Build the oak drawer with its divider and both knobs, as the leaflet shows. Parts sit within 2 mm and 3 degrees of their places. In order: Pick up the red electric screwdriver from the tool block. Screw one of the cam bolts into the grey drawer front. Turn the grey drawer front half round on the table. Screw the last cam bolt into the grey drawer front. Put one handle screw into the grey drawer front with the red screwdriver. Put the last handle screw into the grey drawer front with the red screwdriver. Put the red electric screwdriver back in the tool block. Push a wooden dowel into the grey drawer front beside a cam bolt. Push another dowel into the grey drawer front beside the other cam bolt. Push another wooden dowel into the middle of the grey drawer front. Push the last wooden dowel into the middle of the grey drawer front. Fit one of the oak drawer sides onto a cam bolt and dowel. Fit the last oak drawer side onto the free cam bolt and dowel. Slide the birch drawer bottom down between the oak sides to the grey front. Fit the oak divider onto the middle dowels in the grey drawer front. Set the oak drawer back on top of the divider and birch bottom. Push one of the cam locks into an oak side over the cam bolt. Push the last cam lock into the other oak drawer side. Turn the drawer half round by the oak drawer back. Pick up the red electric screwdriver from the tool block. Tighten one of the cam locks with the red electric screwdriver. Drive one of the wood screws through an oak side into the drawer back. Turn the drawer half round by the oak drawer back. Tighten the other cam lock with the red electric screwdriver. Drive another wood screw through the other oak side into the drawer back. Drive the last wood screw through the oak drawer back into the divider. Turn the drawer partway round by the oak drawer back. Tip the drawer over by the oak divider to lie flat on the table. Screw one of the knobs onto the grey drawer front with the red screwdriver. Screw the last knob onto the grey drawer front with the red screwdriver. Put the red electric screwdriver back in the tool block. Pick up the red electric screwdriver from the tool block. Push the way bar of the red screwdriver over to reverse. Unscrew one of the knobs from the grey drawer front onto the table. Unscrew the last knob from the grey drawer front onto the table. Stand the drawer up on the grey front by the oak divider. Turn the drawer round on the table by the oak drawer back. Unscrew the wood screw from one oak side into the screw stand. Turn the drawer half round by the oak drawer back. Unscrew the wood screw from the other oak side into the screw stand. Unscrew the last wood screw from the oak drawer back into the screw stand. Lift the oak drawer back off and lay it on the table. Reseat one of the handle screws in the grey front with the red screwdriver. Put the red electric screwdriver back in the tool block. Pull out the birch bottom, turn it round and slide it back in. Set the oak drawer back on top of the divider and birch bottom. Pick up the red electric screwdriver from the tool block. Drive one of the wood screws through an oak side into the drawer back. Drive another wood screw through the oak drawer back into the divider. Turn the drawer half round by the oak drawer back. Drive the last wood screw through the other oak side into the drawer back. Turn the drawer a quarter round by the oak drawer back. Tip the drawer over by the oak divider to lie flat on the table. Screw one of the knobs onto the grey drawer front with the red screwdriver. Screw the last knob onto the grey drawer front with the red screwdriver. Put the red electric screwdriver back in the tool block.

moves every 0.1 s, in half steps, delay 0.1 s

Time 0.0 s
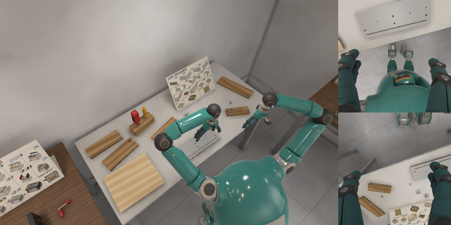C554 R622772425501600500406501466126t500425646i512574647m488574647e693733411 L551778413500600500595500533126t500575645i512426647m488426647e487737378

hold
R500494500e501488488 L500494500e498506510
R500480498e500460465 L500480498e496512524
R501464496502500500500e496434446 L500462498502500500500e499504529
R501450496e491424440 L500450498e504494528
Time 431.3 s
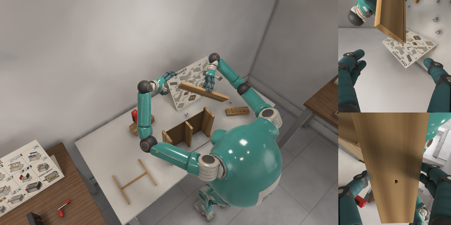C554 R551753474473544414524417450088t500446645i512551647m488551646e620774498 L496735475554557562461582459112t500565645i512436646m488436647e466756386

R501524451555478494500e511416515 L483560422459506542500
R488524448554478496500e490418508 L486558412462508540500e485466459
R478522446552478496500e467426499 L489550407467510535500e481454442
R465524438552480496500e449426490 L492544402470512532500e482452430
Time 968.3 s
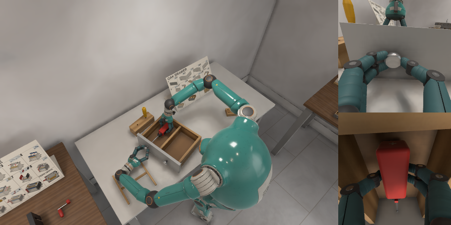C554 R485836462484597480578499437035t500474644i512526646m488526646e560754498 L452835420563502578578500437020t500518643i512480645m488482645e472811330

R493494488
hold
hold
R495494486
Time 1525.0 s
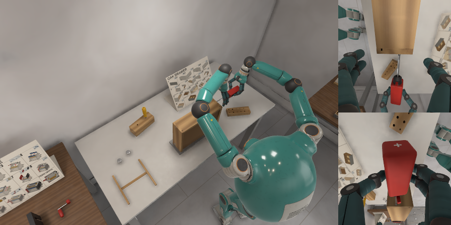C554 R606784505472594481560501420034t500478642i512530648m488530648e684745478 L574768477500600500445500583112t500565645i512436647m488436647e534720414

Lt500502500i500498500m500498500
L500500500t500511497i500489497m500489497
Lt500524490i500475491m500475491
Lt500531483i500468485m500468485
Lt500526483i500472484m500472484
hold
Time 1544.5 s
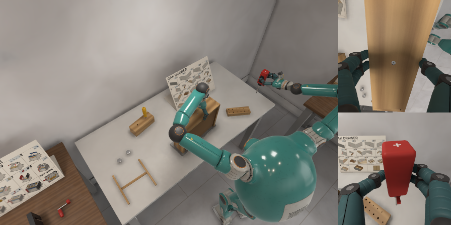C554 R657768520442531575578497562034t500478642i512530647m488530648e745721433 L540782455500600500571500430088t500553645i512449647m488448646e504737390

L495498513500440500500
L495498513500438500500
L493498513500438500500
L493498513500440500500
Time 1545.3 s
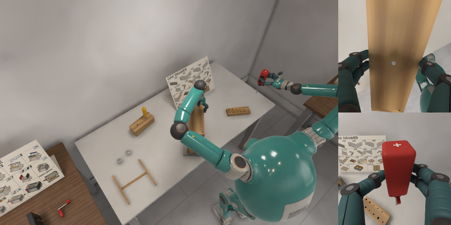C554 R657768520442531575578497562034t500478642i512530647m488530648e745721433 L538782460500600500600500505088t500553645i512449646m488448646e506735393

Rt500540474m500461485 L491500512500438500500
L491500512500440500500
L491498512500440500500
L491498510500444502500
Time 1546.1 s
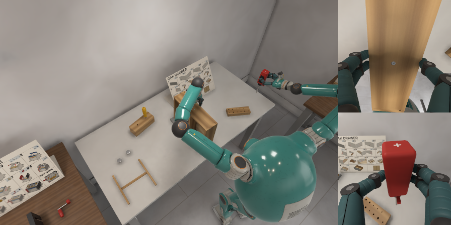C554 R657768520442531575578497562034t500478642i512530647m488530648e745721433 L535782465500600500578500563088t500553645i512449646m488448646e508734395

hold
hold
Lt500473498i500522499m500523499
Lt500499500i500500501m500500501
Lt500501500i500499500m500499500
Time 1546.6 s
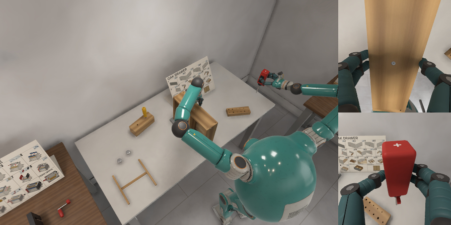C554 R657768520442531575578497562034t500478642i512530647m488530648e745721433 L535782465500600500577500563088t500553645i512449646m488448646e508734395

Lt500502500i500498500m500498500
L500500498500500500500t500503500i500497500m500497500
Lt500508500i500493500m500493500
Lt500510500i500489500m500489500
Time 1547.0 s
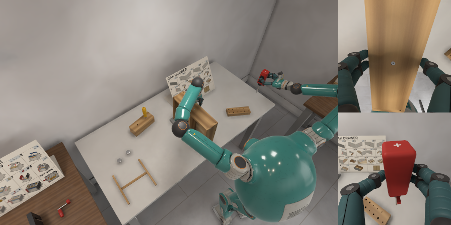C554 R657768520442531575578497562034t500478642i512530647m488530648e745721433 L535782465500600500577500564094t500556645i512445647m488444647e508734396

Lt500507500i500493500m500494500
Lt500502500i500497500m500499500
hold
Lm500501500
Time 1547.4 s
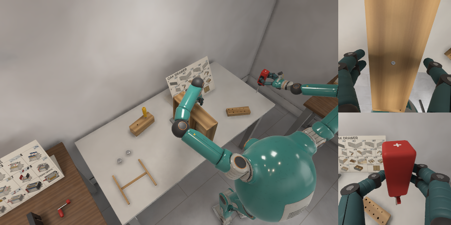C554 R657768520442531575578497562034t500478642i512530647m488530648e745721433 L535782465500600500577500564110t500564645i512437647m488437647e508734395

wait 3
L500488500
L498472500t500496500i500503500m500504500
L494454501504504501500t500488500i500511500m500512500
L483446504510508500500i500511500
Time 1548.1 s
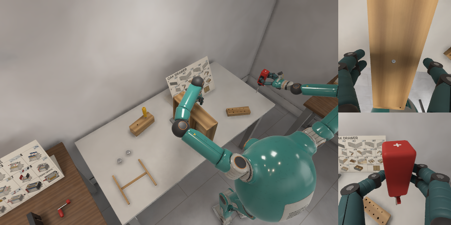C554 R657768520442531575578497562034t500478642i512530647m488530648e745721433 L535779465500600500577500564109t500564645i512437647m488438647e509733395

L461454507519518496500t500491500i500511500m500511500
L440468509530528495500t500495500i500511500m500511500
L426482509538534495500t500496500i500511500m500512500
L422488508542538495500t500495500i500511500m500512500
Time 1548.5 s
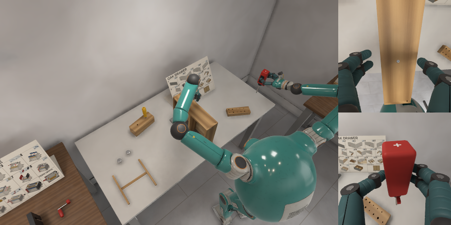C554 R657768520442531575578497562034t500478642i512530647m488530648e745721433 L529770466502599510583493555086t500552645i512449647m488450647e505732389

L425494505545540494500t500492500i500512500m500512500e464520418
L432500502546542494500t500491500i500512500m500512500
L439506496546542494500t500491500i500511500m500505500
L447514490545542494500t500490500i500505500m500505500
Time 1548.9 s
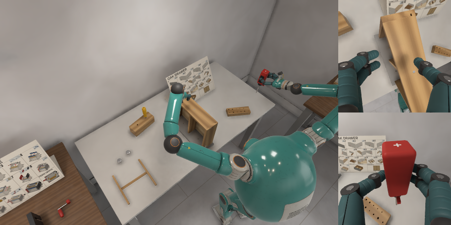C554 R657768520442531575578497562034t500478642i512530647m488530648e745721433 L512768469515589542595474520062t500544645i512464647m488466647e498736372

L459518484545540494500t500488500i500504500m500504500
L468524478545540494500t500496500i500505499m500506499
L478532470545542494500t500482496i500517496m500517496
Rt500540473i500461485 L486540464544542496500t500497499i500503499m500503499
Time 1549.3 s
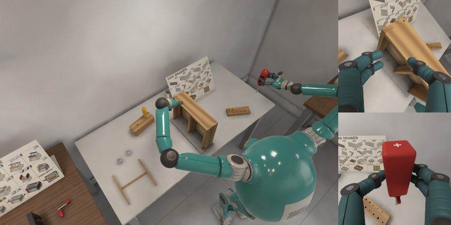C554 R657768520442531575578497562034t500478642i512530647m488530648e745721433 L503771466535571562594470482044t500533645i512471647m488472647e494743357

L495546458544542496500t500483495i500510497m500510497
L503550453545540494500t500505502i500492502m500492502
L508544459536532494500t500505502
L510534467528524496500
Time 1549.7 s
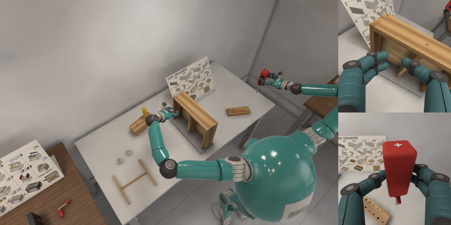C554 R657768520442531575578497562034t500479642i512530648m488530648e745721433 L501780458557547567582478447023t500521643i512480645m488480644e493750347

L512528474523522497500
L514530475521522497500e497552497
L518532475521522497500e499590496
L518536475521520497500e508618494
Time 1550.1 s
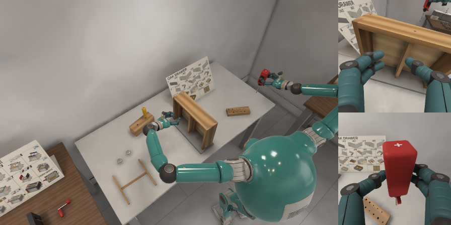C554 R657768520442531575578497562034t500479642i512530648m488531648e745721433 L504786452567535565572487432039t500529645i512472647m488473647e493757345

L520534476523520497500e516626500
L534534494517516498500e522608511
L552532516511510498500e522586522
L549516526506506499500e519560523
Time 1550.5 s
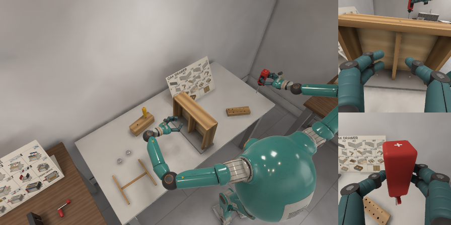C554 R657768520442531575578497562034t500479642i512530648m488531648e745721433 L508793447577523559561497421039t500529645i512472647m488472647e496782345

L538512523e516544520
L520504513e507524512
L507502504
hold
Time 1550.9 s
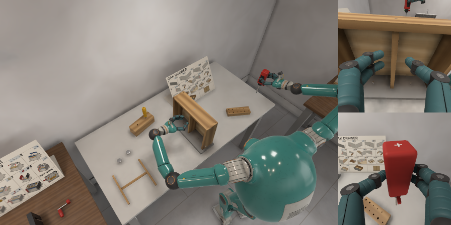C554 R657768520442531575578497562034t500479642i512530648m488531648e745721433 L517797452580521557558500419039t500529645i512472647m488472647e499792349

hold
L510502509t500498500i500502500m500502500e506512508
L523506518t500496499i500504499m500504499e513526513
L535508527502498500500t500499500i500502500m500501500e513526515
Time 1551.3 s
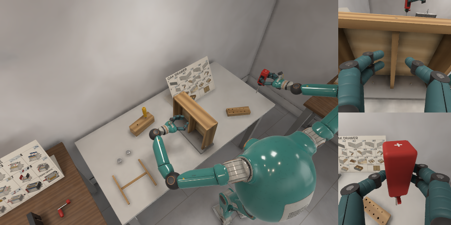C554 R657768520442531575578497562034t500479642i512530648m488531648e745721433 L518797452579521557558500419039t500528645i512472647m488473647e499793349

L542512532
L544510533i500499500
L540510530500498500500
L532508522
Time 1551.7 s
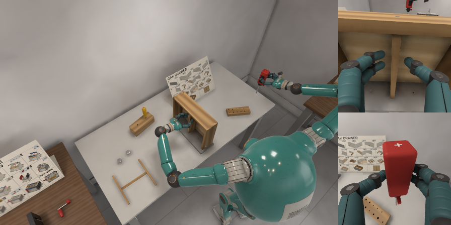C554 R657768520442531575578497562034t500479642i512530648m488531648e745721433 L527799459579521558559500419036t500527645i512474647m488474647e502798354

L521506515
L513502507
hold
hold
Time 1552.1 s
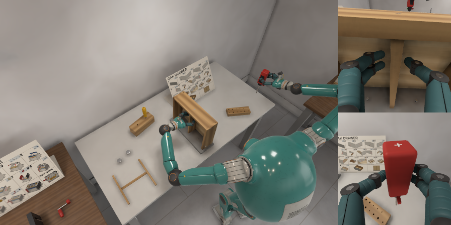C554 R657768520442531575578497562034t500479642i512530648m488531648e745721433 L532801462578521558560500420036t500527645i512474646m488474647e503799356

L498500500
Lt500496500i500504500m500504500
Lm500505500
Lt500496500i500504500m500505500
Lt500496500i500504500m500505500
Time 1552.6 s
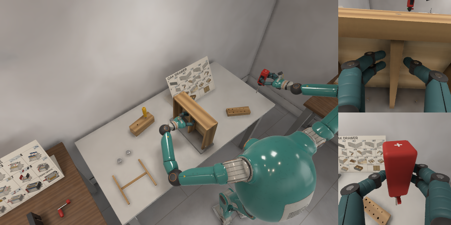C554 R657768520442531575578497562034t500479642i512530648m488531648e745721433 L532801462578521558560500420033t500525645i512475646m488476647e503799356

Lt500496500i500504500m500505500
Lt500496500i500504500m500505500
Lt500496500i500504500m500505500
Lt500496500i500504500m500505500
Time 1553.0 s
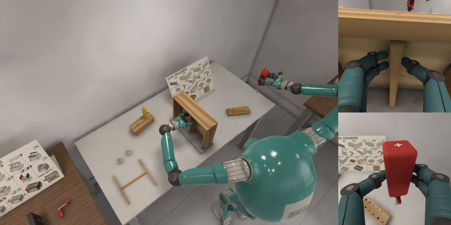C554 R657768520442531575578497562034t500479642i512530648m488531648e745721433 L532801462578521558560500420022t500520645i512480646m488482647e503799356

Lt500496500i500504500m500505500
Lt500496500i500504500m500505500
Lt500498500i500504500m500501500
Lt500501500i500504500m500500499
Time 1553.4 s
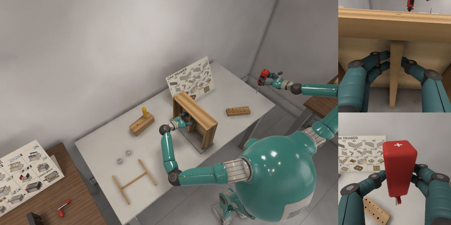C554 R657768520442531575578497562034t500479642i512530648m488531648e745721433 L532801462578521559560500420013t500516645i512485646m488486647e503799356

Lt500499500i500501500m500502499
Lt500482492i500512495m500515494
Lt500467481i500524488m500527487
Lt500459469i500533480m500535479
Lt500460471i500532481
Lt500461471
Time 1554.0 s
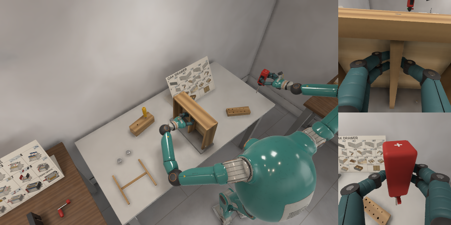C554 R657768520442531575578497562034t500479642i512530648m488531648e745721433 L532801462578521559560500420008t500513644i512488646m488488646e503799356

hold
hold
L505498503497500503500
L514496511494500509500
L529492523488502516500
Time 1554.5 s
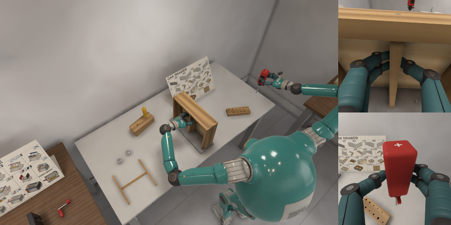C554 R657768520442531575578497562034t500479642i512530648m488531648e745721433 L532801463578522559560500420008t500513644i512488646m488488646e502799356

L544490533483502521500
L551492539482500525500
L552496541479500528500
L554500541479500530500
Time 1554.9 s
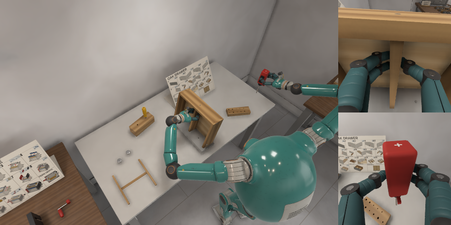C554 R657768520442531575578497562034t500479642i512530648m488531648e745721433 L541798469573541555560501420008t500513644i512488646m488488646e499791362

L552506541479500528500
L552510541477500528500
L551514539477500529500
L541520534477500529500
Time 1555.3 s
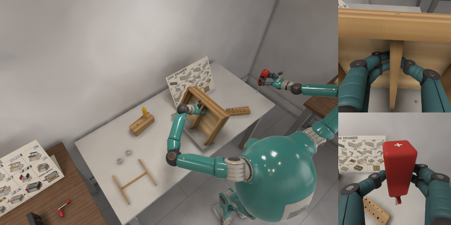C554 R657768520442531575578497562034t500479642i512530648m488531648e745721433 L553799478562564546559500420008t500513644i512488646m488488646e500781377

Rt500539474i500460483m500460484 L533524526477500528500
L520530519479500530500
L511536513477500529500
L503544507474498531500
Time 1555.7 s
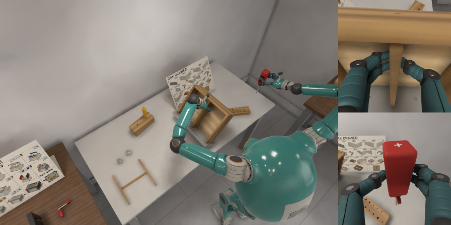C554 R657768520442531575578497562034t500479642i512530648m488531648e745721433 L560801483549579537559501419008t500513644i512488645m488488646e505774393

L505538505477500529500
L510520509483500527500
L509520504481500526500
L504532501479500528500
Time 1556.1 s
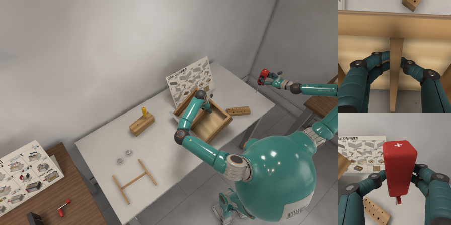C554 R657768520442531575578497562034t500479642i512530648m488531648e745721433 L561812484527594521560501420008t500513644i512488646m488488646e512770404

L499538504479500528500
L498542501480500526500
L499542498480500526500
L497542495480500526500
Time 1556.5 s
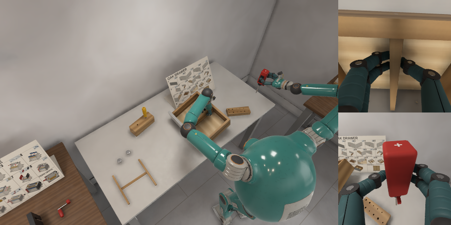C554 R656768520442531575578497562034t500479642i512530648m488531648e745721433 L561822485507600505559500420008t500513644i512488646m488488646e521768414

L495542495481500526500
L493538494482500523500
L495530495486500517500
L495522495491500514500
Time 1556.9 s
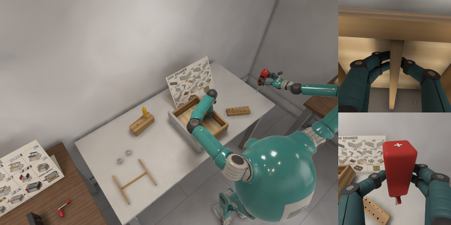C554 R657768520442531575578497562034t500479642i512530648m488531648e745721433 L559831484489599492559500419008t500513644i512488646m488488646e531770421

L497516495493500511500t500462472i500532480m500534480
L499508498494500507500
L500502498495500503500
hold
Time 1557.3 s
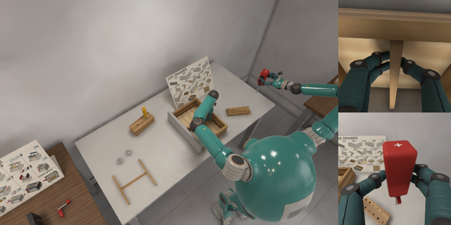C554 R657768520442531575578497562034t500479642i512530648m488531648e745721433 L558835483482598488559501419008t500513644i512488646m488488646e536771423

L499496498
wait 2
L500500498t500478489i500518492m500518492
Lt500499500i500501500m500501500
Lt500501500i500499500m500499500
